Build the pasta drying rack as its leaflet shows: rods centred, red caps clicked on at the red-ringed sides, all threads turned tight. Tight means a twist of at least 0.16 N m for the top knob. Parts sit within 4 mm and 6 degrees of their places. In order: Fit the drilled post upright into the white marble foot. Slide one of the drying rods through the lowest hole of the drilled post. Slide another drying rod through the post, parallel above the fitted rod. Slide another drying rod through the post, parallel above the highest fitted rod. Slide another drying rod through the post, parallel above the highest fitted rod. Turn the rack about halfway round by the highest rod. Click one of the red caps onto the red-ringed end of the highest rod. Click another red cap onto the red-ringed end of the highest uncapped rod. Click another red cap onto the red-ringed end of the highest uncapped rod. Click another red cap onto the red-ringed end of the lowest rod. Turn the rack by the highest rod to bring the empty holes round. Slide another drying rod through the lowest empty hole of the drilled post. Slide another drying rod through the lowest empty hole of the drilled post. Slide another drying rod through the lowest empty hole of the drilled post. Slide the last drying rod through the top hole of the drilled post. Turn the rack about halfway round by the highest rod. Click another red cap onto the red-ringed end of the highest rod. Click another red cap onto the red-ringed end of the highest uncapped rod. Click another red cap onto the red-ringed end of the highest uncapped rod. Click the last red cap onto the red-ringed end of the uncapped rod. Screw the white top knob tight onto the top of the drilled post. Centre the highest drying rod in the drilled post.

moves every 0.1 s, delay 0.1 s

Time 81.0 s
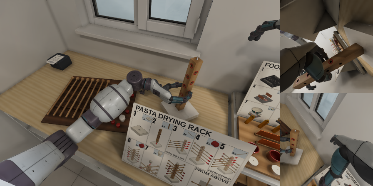C548 R613565352500600501490499600119t521456630i530660631m506660632e665539226 L556625367596500528472501596052t521478653i533406654m509406655e421635299 E517548

L486500496
L471500492t500498500i500501500m500502500
L453501488499499501500t500495500i500505500m500506500e458498483
L444499489497498503500t500492500i500508500m500509500e450494481
L442499498492494508500t500489500i500511500m500511500e444486485
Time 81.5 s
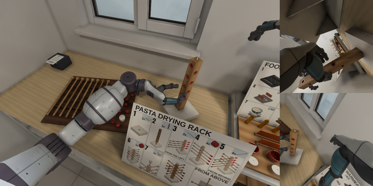C548 R613565352500600501490499600119t521456630i530660631m506660632e664539226 L546625365596501529471501596049t521477653i533407655m509408655e412635295 E517548

R498500501 L446498509487489513500t500489500i500511500m500511500e445477492
R489501508499497502500 L450498517484486516500t500490500i500510500m500506500e446469499
R476502516498494505500 L452499519483485518500t500497500i500505500m500505500e450464503
R461503526497490508500 L454502519483485518500t500498500i500503500e454461506
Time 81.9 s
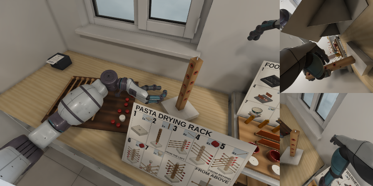C548 R612565353499600501489499599119t521456630i530660631m506660632e664539228 L523625367589521540457509590023t522464653i533420655m509420655e389627291 E517548

R451503531497488510500 L454502521483485518500e458459508
R446504534497486512500 L454503521483485518500t500494498i500504499m499504498e463458509
R447506533497487512500 L454504521483485518500t500498500i500501500m500501500e468458510
R453518528498489510500 L455506520483485518500t500496499i500502499m500502499e474460510
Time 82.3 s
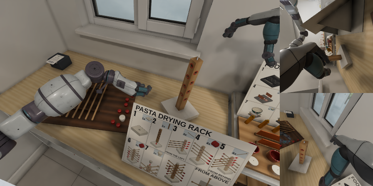C548 R594566364486599495473501596119t521456630i530660631m506660632e659541244 L504627375570552548436516575018t522462653i533423654m509423654e372611294 E517548

R462533521499491508500 L456508520483485518500t501493498i499503499m500504499e479463511
R476549512500495505500 L456508521483485518500t500502500i500499500m500499500
R489559503e498526500 L456509522483485518500t499503501
R496564498e501525492 L457511523483485518500t499505502
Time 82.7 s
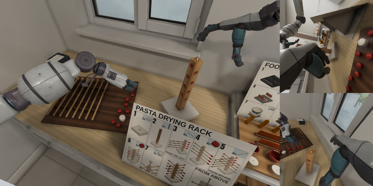C548 R577577373476597490461500592119t521456630i530660631m506660632e653549257 L485631383544578545419513557009t522456651i533426653m509426653e364596298 E517548

R497565497e500525493 L457513522483485518500
R495565497e498526495 L457515523483484519500
R494566498500500500500e497526496 L456518524483484519500
R494564499e495526497 L457518525483485519500
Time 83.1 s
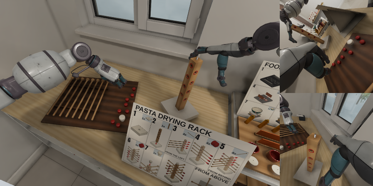C548 R575603373476597490461500592119t521456630i530660631m506660632e653559255 L465637392514594531407502536017t521461653i533424654m509423654e363588305 E517548

R495564498e494526498 L458520524483485518500
R496561498e494525498 L464523521486487516500
R495555498e494523500 L472526516489490513500
R494549498e493521501 L484523509494494508500
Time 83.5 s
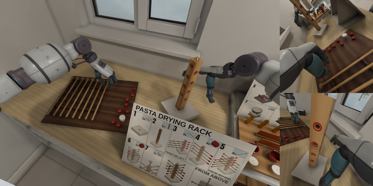C548 R573629372476596490461500592119t521456630i530660631m506660632e651569254 L447645400487599509403485517017t521461653i533424654m509423654e369586312 E517548

R495545498e493519501 L494519503
R497537498 L499511501500500501500
R497528498
R498516500 L501501500
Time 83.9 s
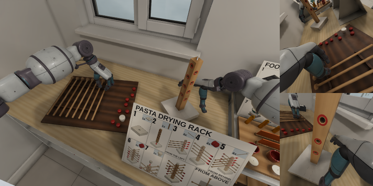C548 R571647371476596490461500592119t521456630i530660631m506660632e648577255 L443653403479598502403479513017t521461653i533424654m509423654e373587314 E517548

R499506500
hold
hold
hold
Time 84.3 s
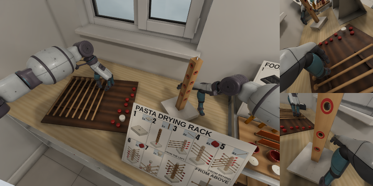C548 R571651371476597490461500592119t521456630i530660631m506660632e647579255 L443653403479598502403479513017t521461653i533424654m509423654e373587315 E517548

L499512501
L497524502501500500500
L497529501
L499521501
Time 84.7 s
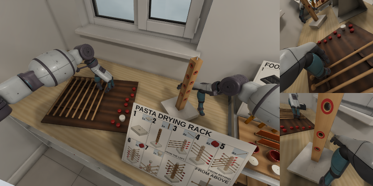C548 R571651371476597490461500592119t521456630i530660631m506660632e647579255 L442659403479598503403479513017t521461653i533424654m509423654e374589314 E517548

L500511501
hold
hold
Lt500497500m500501500
Lt500494500i500504500m500504500
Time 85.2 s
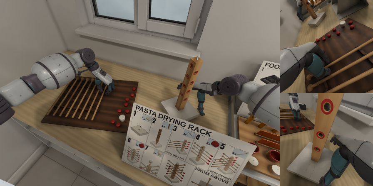C548 R571651371476597490461500592119t521456630i530660631m506660632e647579255 L442663403479598503403479513017t521461653i533424654m509423654e375591314 E517548

Lt500494500
Lt500495500m500504500
Lt500500499i500504500m500504500
Lt500501499i500504500m500504500
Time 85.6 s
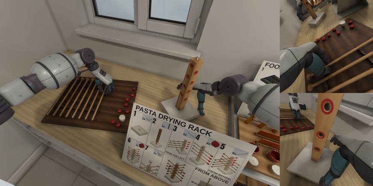C548 R571651371476597490461500592119t521456630i530660631m506660632e647579255 L442663403479598503403479513008t521456654i533427654m509427654e375591314 E517548

Li500504500m500499500
Lt501493498i500500499m500501499
Lt501486497i499501499m499503498
Lt502482495i499504498m499507497
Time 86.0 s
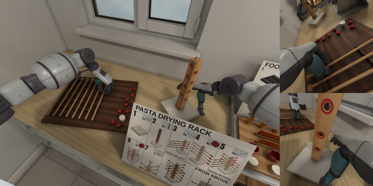C548 R571651371476597490461500592119t521456630i530660631m506660632e647579255 L442663403479598503403479513008t521458653i534430655m509429654e375591314 E517548

Li499506498
Lt501486496
hold
hold
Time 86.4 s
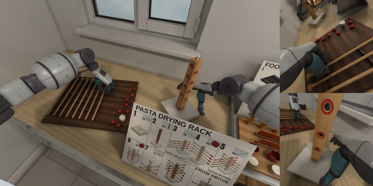C548 R571651371476597490461500592119t521456630i530660631m506660632e647579255 L442663403479598503403479513005t521454653i534429654m509429654e375591314 E517548

R500509501
R500518502
R499525502
R500523503
